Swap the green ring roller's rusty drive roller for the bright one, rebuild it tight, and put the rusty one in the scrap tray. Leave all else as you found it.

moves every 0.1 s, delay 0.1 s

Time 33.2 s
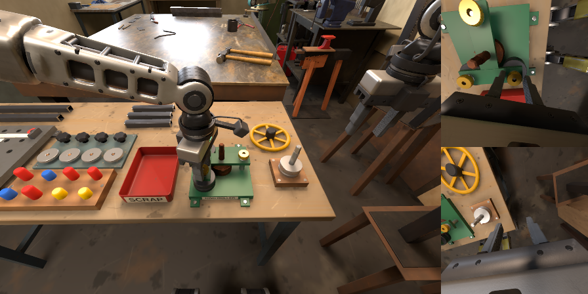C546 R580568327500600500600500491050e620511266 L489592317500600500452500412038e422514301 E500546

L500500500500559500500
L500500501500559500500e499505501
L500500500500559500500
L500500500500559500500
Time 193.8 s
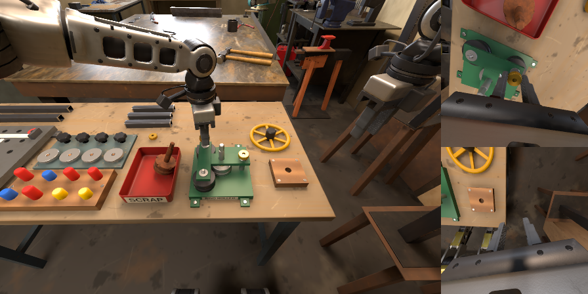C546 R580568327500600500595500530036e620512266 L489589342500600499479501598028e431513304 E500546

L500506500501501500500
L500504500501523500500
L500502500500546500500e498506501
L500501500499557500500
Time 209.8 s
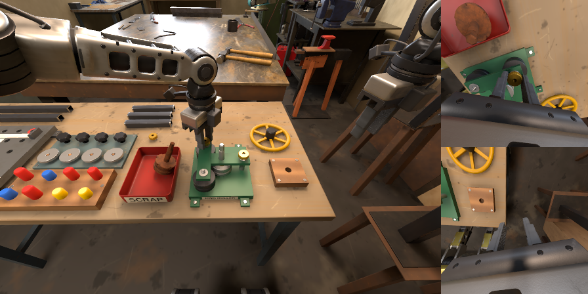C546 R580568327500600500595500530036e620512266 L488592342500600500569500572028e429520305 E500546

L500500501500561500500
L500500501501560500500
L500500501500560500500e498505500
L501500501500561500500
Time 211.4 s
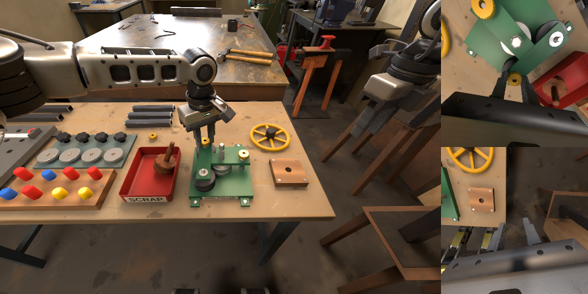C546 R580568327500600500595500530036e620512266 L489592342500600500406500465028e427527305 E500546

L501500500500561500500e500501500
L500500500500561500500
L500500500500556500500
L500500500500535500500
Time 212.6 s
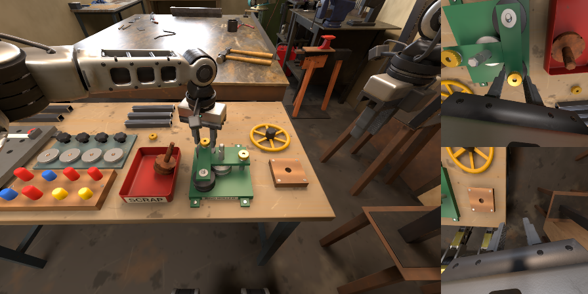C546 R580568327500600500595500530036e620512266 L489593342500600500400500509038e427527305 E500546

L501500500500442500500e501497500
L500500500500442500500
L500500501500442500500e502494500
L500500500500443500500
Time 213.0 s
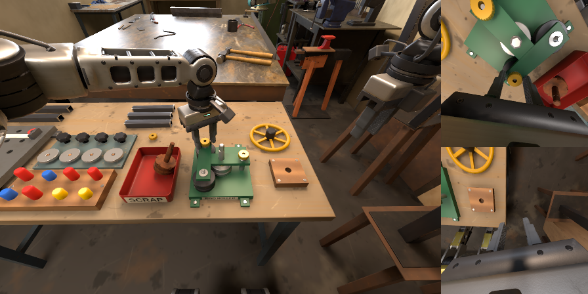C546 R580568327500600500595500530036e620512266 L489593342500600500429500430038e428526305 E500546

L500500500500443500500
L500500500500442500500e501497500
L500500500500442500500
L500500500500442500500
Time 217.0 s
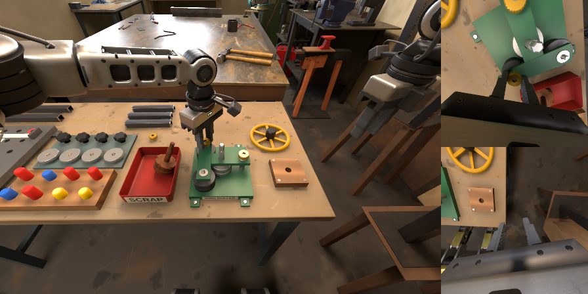C546 R580568327500600500595500530036e620512266 L489593342500600500429500430028e428526305 E500546

L501500501500538500500
L501500501500538499500e500500500
L501500500500538499500
L501500501501537500500
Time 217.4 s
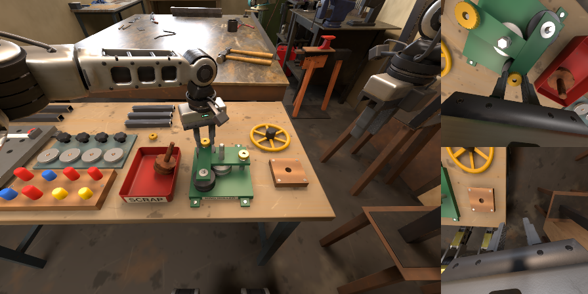C546 R580568327500600500595500530036e620512266 L489593342500600500402500479028e427527305 E500546

L501500501501537500500
L501500501500538499500
L500500500500538499500e499499500
L500500500500537499500
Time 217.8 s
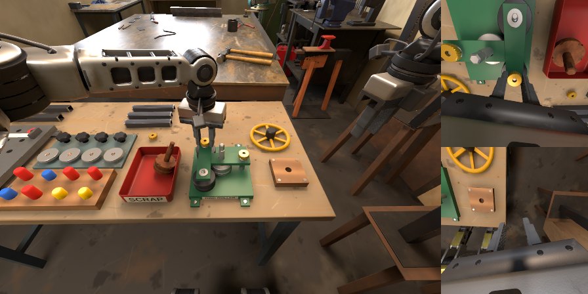C546 R580567327500600500595500530036e620512266 L489593342500600500406500534028e427528305 E500546

L500500500500536500500
L500500500500525500500
L500500500500514500500
L500500500500507500500
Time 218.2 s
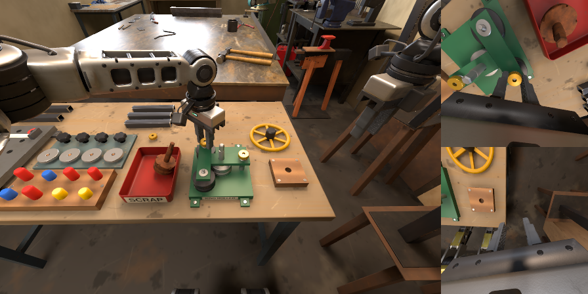C546 R580568327500600500595500530036e620512266 L489593342500600500428500569027e427529305 E500546

hold
hold
L500500500500478500511
L500500500500455500500e501495500
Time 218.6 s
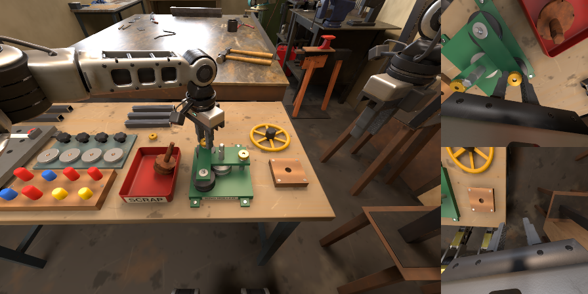C546 R580568327500600500595500530036e620512266 L489593342500600500428500569028e427529305 E500546

L500500500500446500500
L500500500500445500500
L500500500500445500500
L500500500500445500500e501495500
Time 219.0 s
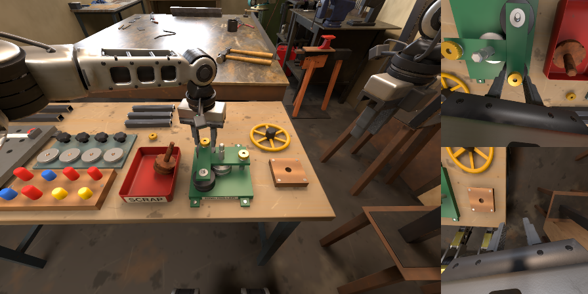C546 R580568326500600500595500530036e620512266 L489593342500600500400500496038e427528305 E500546

L500500500500445500500
L500500500500448500500
L500500500500467500500
L500500500
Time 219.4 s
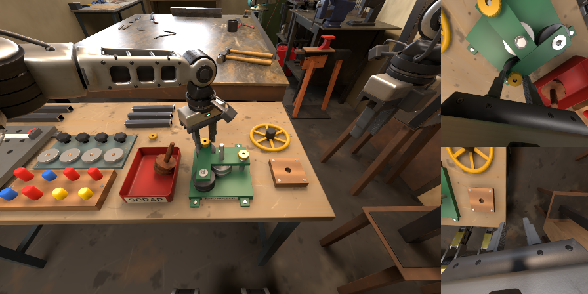C546 R580568327500600500595500530036e620512266 L489593342500600500430501428038e427527305 E500546

hold
hold
L500500500499515500478
L500500500500529500500e502500501
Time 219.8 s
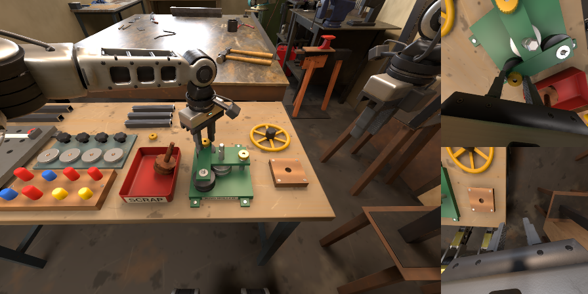C546 R580568327500600500595500530036e620512266 L489593342500600500431500427038e427527305 E500546

L500500500500535500500
L501500501500536500500
L500500500500500500500
hold
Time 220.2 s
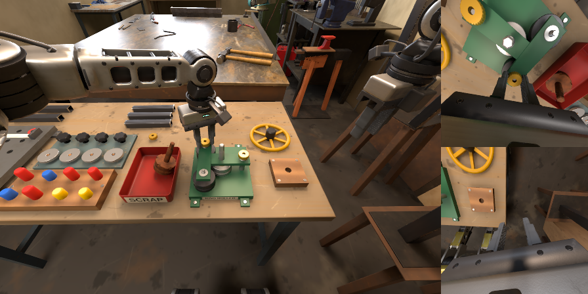C546 R580568327500600500595500530036e620512266 L489593342500600500407500464028e427528305 E500546

hold
hold
hold
L500500500500501500500
L500500500500513500500
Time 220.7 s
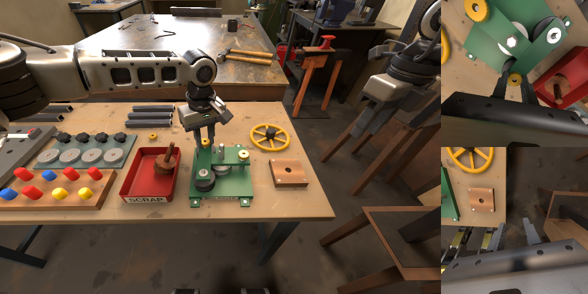C546 R580568327500600500595500530036e620512266 L488593342500600500412500452027e427528305 E500546

L500500500500527500500e501497500
L500500500500535500500
L500500500500535500516
L500500500500523500500
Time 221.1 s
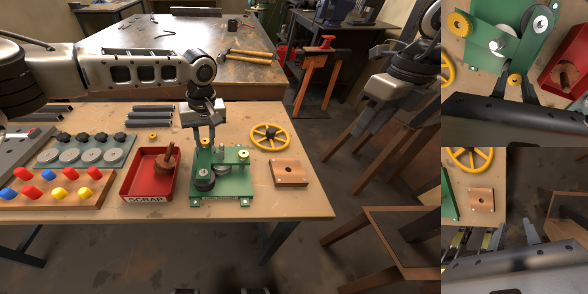C546 R580568326500600500595500530036e620512266 L489593342500600500400500492043e427527305 E500546

hold
hold
hold
hold
L500493500
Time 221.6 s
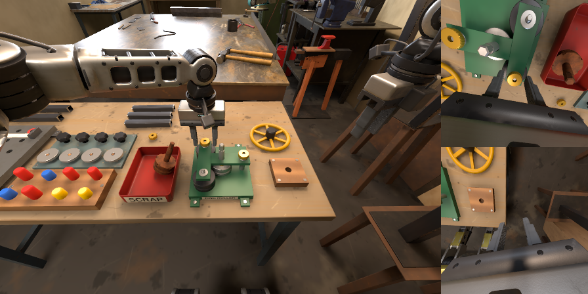C546 R580568327500600500595500530036e620512266 L489593342500600500400500500043e427527305 E500546

L499484500500499500500
L496473502500493500500
L491467505500485500500
L479471510500470500500e489482495
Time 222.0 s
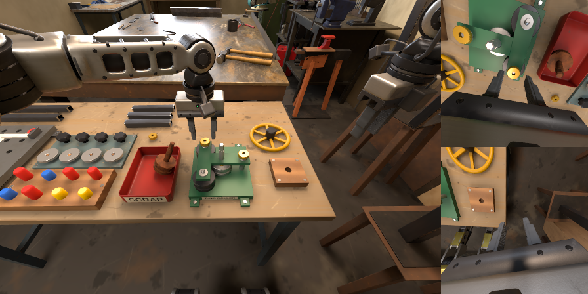C546 R580568327500600500595500530036e620512266 L487582343500600500401500489043e426523304 E500546

L468481516500457500500
L457491522500449500500
L450498525499446500500
L447500527500444500500e481498492
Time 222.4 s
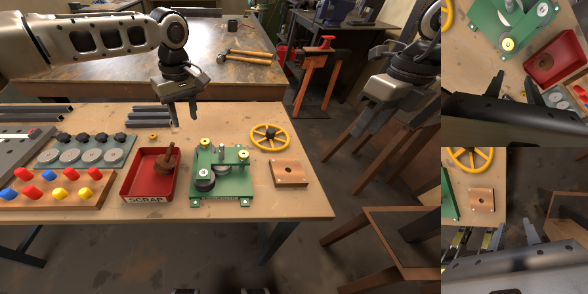C546 R580568327500600500595500530036e620512266 L469577352500600500433500426043e418520301 E500546

L447501527500444500500e485498493
L450501525500445500500e490500496
L455505523500445501500
L463513519500445501500
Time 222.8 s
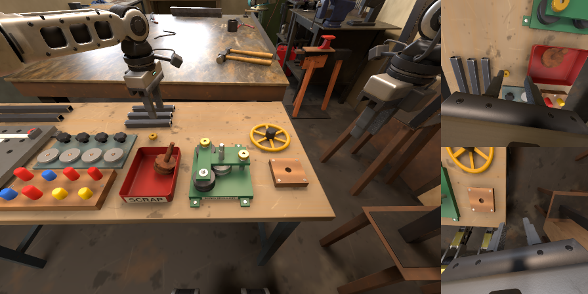C546 R580568326500600500595500530036e620512266 L447578362500600500510500400043e413520299 E500546

L473523514500445500500
L483533509500445500500e500513501
L492540504500445501500e502515502
L498536501500446501500e502513501
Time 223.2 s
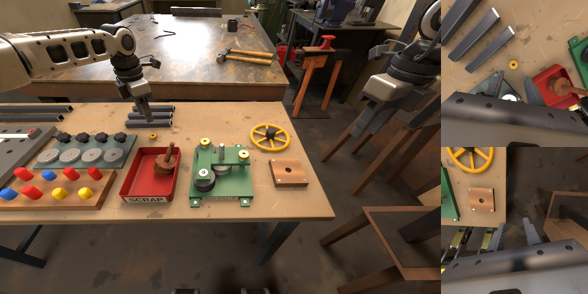C546 R580568327500600500595500530036e620512266 L439592367500600500580500440043e413527300 E500546

L500526500500448500500
L500515500500460500500
L500510500500474500500
L500504500501487500500
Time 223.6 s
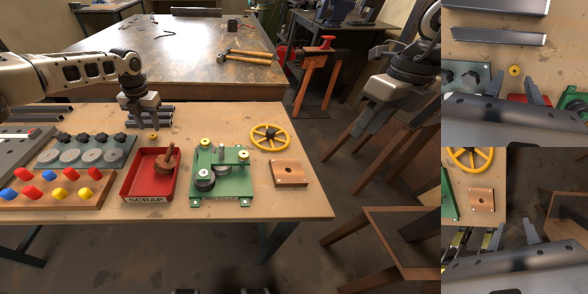C546 R580568327500600500595500530036e620512266 L439600367500600500600500495043e414530300 E500546

hold
hold
L500500501500500500500
hold
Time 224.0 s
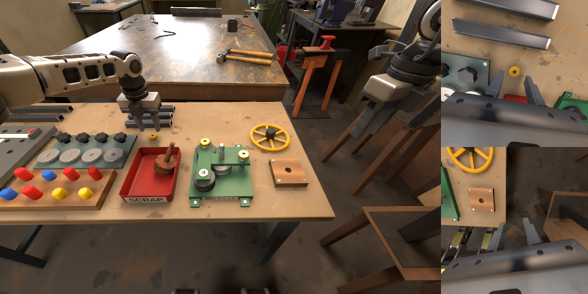C546 R580568327500600500595500530036e620512266 L439600367500600501600500499043e413530300 E500546

hold
L500507499
L500514499
L500519500
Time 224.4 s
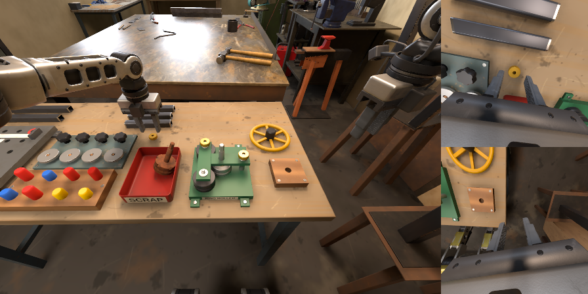C546 R580568327500600500595500530036e620512266 L439603366500600500600500499043e414532300 E500546

L500519500
L500515500
L500509500
L501504500
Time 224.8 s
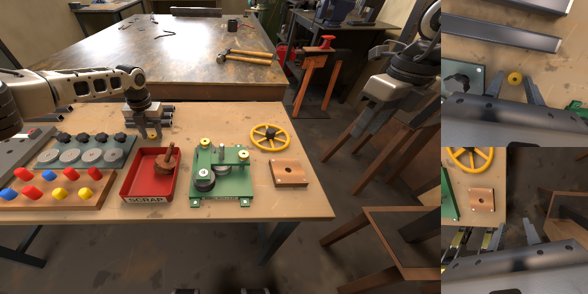C546 R580568327500600500595500530036e620512266 L439609367500600500600500499043e415536301 E500546

hold
L500500500
L500500500500500500472
hold
hold
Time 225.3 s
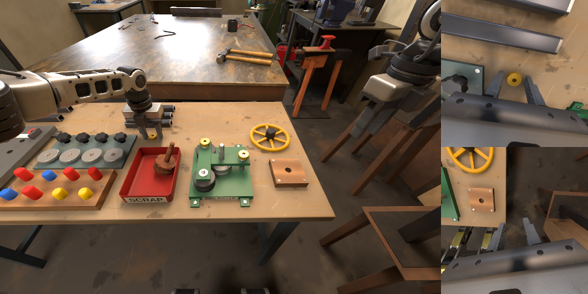C546 R580568327500600500595500530036e620512266 L439610366500600500600500499028e415536301 E500546

hold
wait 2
L500492500
L500482500e498487500
L500465500500497500500e496478498
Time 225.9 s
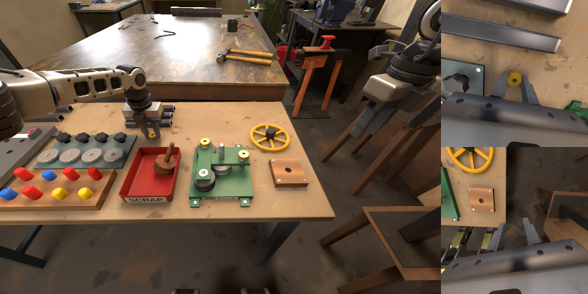C546 R580568327500600500595500530036e620512266 L439607366500600501600500499028e414534300 E500546

L500452500499492500500e496474496
L502448498499486500500
L504452495500482500500
L512461488500479500500
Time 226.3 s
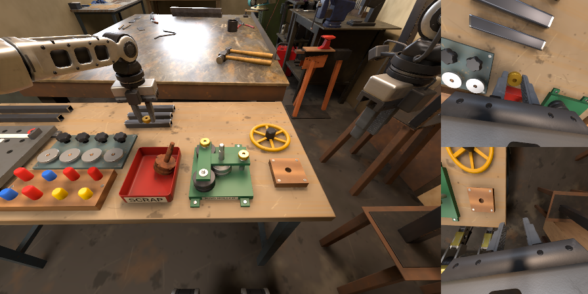C546 R580568326500600500595500530036e620512266 L440586366500600500598500518028e412523299 E500546

L520472480500478500500
L530485470499478500500e492483492
L537494463499478500500e494485493
L541498459500478500500e497488495
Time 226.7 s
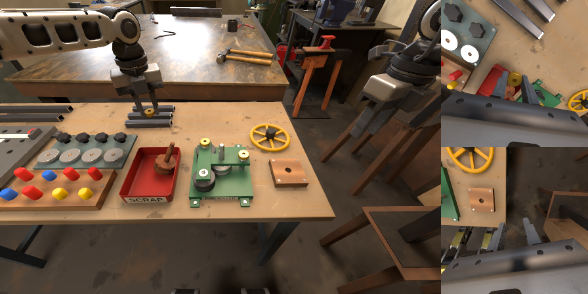C546 R580568327500600500595500530036e620512266 L452578354499600500588500548028e409515296 E500546

L543500457500477500500e501489497
L543500456499477499500e506489500
L543500456499477499500e511488502
L543500457500477500500
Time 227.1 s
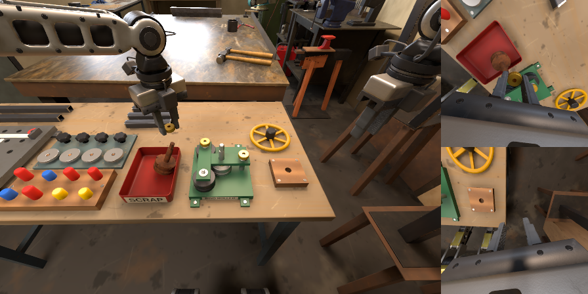C546 R580568327500600500595500530036e620512266 L471578335500600500567500575028e411510295 E500546

L542502458500477500500
L537508464499477499500
L529515471499478499500
L518520482500478500500
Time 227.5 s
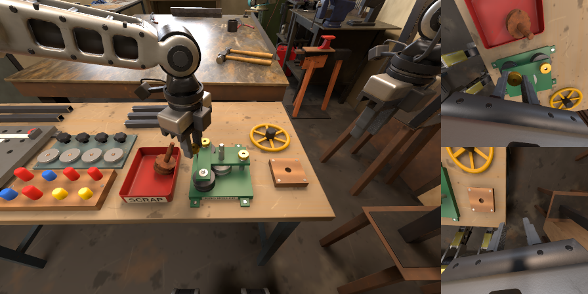C546 R580568327500600500595500530036e620512266 L486581319500600500538500592028e420507298 E500546

L509521491500480500500
L504516496500485500500e506502503
L501510499500490500500e503500501
L500504500500495500500
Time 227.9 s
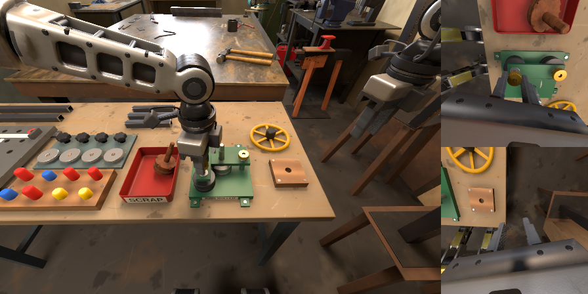C546 R580568327500600500595500530036e620512266 L489588317500600500516500599028e423509300 E500546

hold
hold
L500503501500499500500
L501507501500498500500
L501509500500498500500
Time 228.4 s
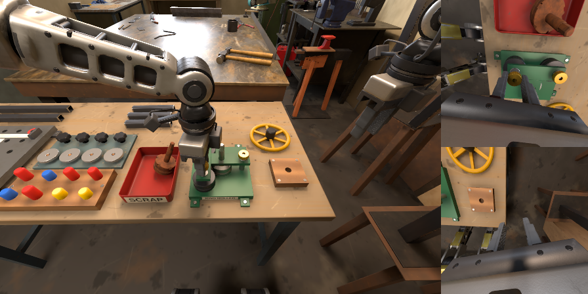C546 R580568327500600500595500530036e620512266 L489589317499600500514500599028e424509300 E500546

L500507500500502500500
L500504500500523499500
L500501500500545499500e497505501
L500501500500556500500
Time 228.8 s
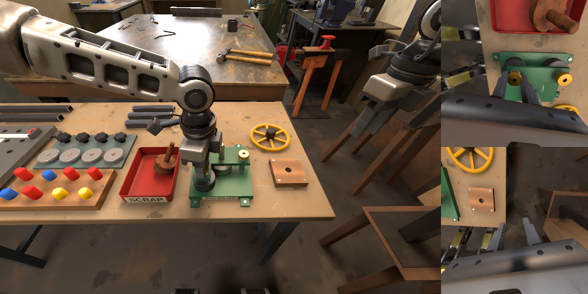C546 R580568327500600500595500530036e620512266 L489592317500600500535500594027e423511301 E500546

L500501501500559499500
L500501501500559499500e497508501
L500501501500559500500
L500501501500559500500
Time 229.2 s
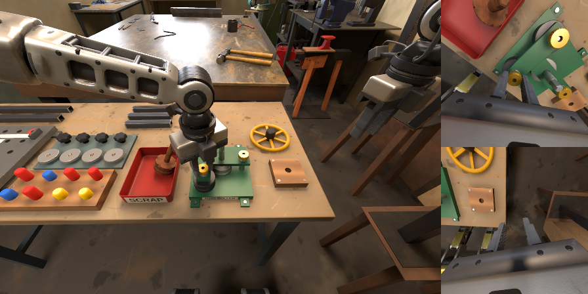C546 R580568327500600500595500530036e620512266 L489592317499600500594501534027e422515302 E500546

L500501501500559499500e497506500
L501501501500559499500
L501501501500559500500
L501501501500559499500e499506501
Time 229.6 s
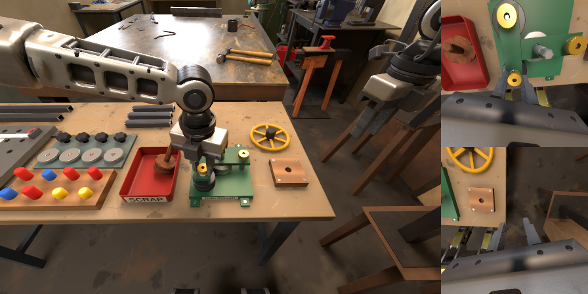C546 R580568327500600500595500530036e620512266 L489591317500600500586501449027e421517302 E500546

L501501501500559499500
L501501501500559500500
L501501501500559500500e498503500
L501501500500559499500
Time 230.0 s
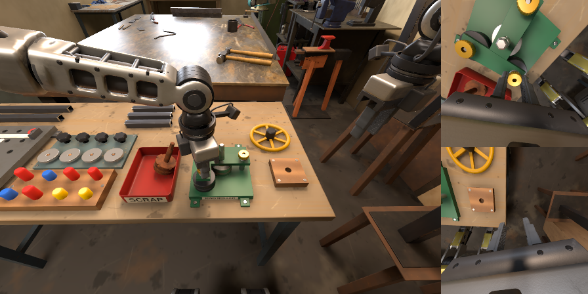C546 R580568327500600500595500530036e620512266 L489592317500600500516500401027e420519302 E500546

L501501500500559500500
L501501500500559500500e500504501
L501501500499559500500
L501501500500559500500
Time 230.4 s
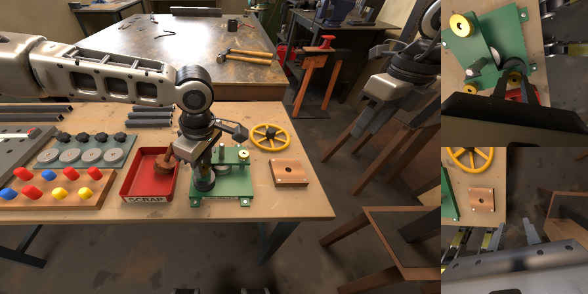C546 R580568327500600500595500530036e620512266 L489592317500600500434500424027e420521302 E500546

L501501500500559500500e499503500
L500501500499559500500
L500501500500559500500
L500501500500559500500e499501500
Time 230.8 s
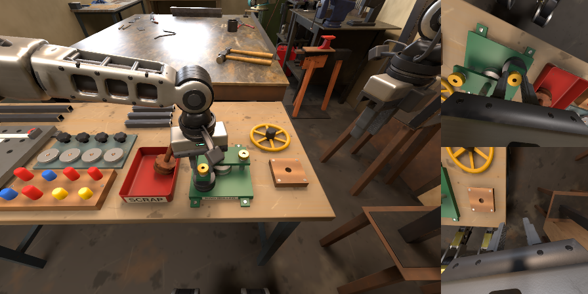C546 R580568326500600500595500530036e620512266 L489592317500600500400500502027e419523302 E500546

L500501500500559500500
L500501500500559500500
L500501500500555500500
L500501500500535500500
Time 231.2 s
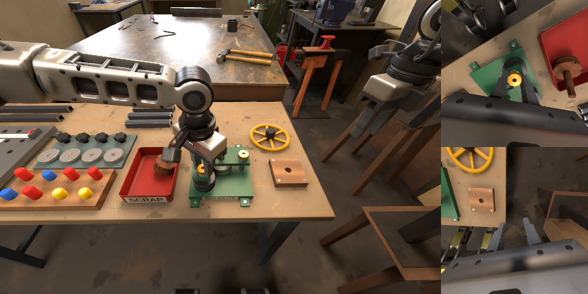C546 R580568327500600500595500530036e620512266 L489592317500600500437500578027e419524302 E500546

Le501498500
L500501500500502500500
hold
L500501500500496500511
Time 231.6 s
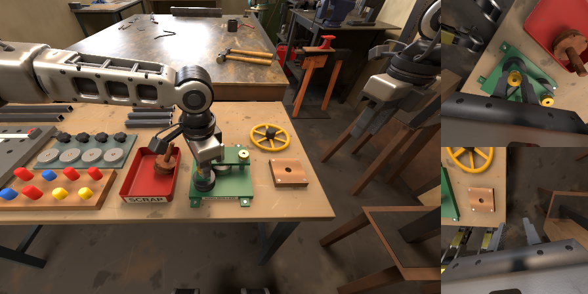C546 R580568327500600500595500530036e620512266 L489592317500600500455500589027e419524302 E500546

L500501500500475500500
L500500500500452500500
L500499500500441500500e501497500
L500500500500440500500
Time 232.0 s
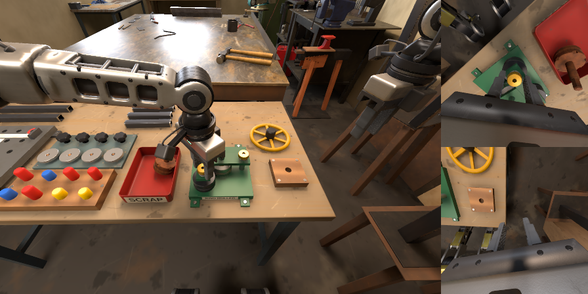C546 R580568327500600500595500530036e620512266 L489592317500600500419500559038e419523302 E500546

L500500500500440500500e502495500
L500500500500440500500
L500500500500440500500
L500500500500439500500e502496500
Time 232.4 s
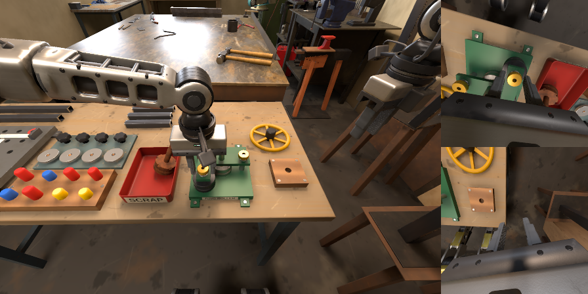C546 R580568327500600500595500530036e620512266 L489592317500600500403500474038e419523302 E500546

L500500501500439500500
L501500500500440500500e503495500
L500500500499440500500
L500499500500440500500e500494499
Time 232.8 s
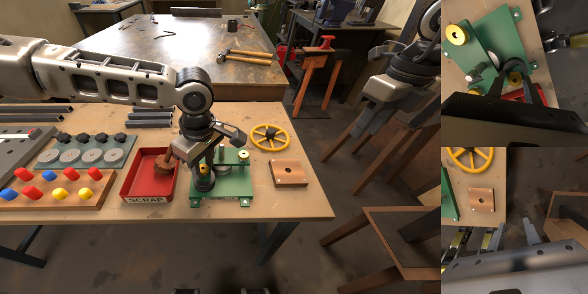C546 R580568326500600500595500530036e620512266 L489592317500600500460500408038e420521302 E500546

L500500500500439500500
L500500500500440500500e503495500
L500500500500440500500
L500500500500440500500e501493499
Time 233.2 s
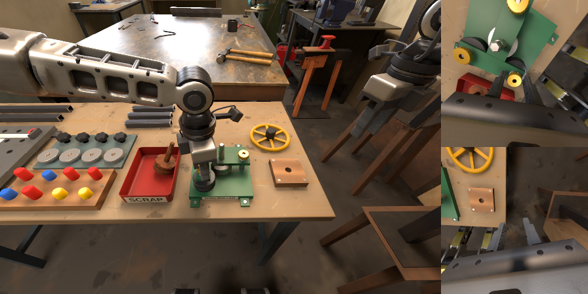C546 R580568327500600500595500530036e620512266 L489592317500600500547500412038e421518302 E500546

L500500500500439500500
L500500500500439500500
L500500500500440500500e501493499
L500500500500440500500
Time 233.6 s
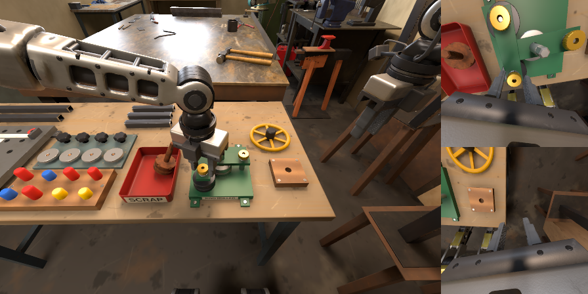C546 R580568326500600500595500530036e620512266 L489592317500600500598500482038e422516301 E500546

L500500500500440500500
L500500500500440499500e502494499
L500500500500440500500
L500500500500448500478
